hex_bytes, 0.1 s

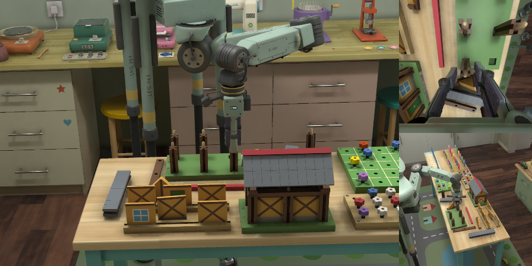R 72 727 1537, 0 100 -1, 0 1 100, 36. Base. Camera 831, -1 41 91, 100 3 0

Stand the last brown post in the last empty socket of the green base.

80280075D800800800B31800800800
